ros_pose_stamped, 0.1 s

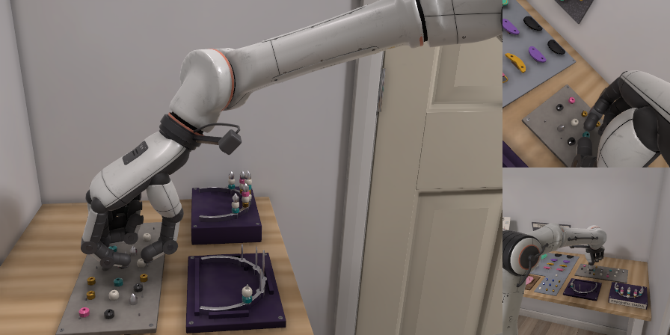R 655 -297 45, -1 0 -100, 100 -3 -1, 2, tips 24 49 154, 26 84 156, 9 61 105, -14 58 93, -30 56 84. Base. Camera 737 351 440, -35 -87 -36, -93 37 1
pose: {position: {x: 0.6550, y: -0.2969, z: 0.0453}, orientation: {x: -0.719, y: -0.695, z: 0.004, w: 0.003}}
gripper: {position: 0.0025}
thumb: {thumb_x: 0.0245, thumb_y: 0.0491, thumb_z: 0.1543}
index: {index_x: 0.0256, index_y: 0.0845, index_z: 0.1564}
middle: {middle_x: 0.0089, middle_y: 0.0613, middle_z: 0.1046}
ring: {ring_x: -0.0138, ring_y: 0.0577, ring_z: 0.0934}
little: {little_x: -0.0305, little_y: 0.0559, little_z: 0.0839}
base: {forward: 0.0000, left: 0.0000, turn_left: 0.000}

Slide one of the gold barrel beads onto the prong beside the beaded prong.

pose: {position: {x: 0.6925, y: -0.3256, z: 0.0349}, orientation: {x: -0.716, y: -0.699, z: 0.001, w: -0.004}}
gripper: {position: 0.0026}
thumb: {thumb_x: 0.0237, thumb_y: 0.0495, thumb_z: 0.1547}
index: {index_x: 0.0254, index_y: 0.0833, index_z: 0.1561}
middle: {middle_x: 0.0088, middle_y: 0.0615, middle_z: 0.1050}
ring: {ring_x: -0.0139, ring_y: 0.0580, ring_z: 0.0933}
little: {little_x: -0.0303, little_y: 0.0560, little_z: 0.0839}
base: {forward: 0.0002, left: 0.0000, turn_left: 0.000}
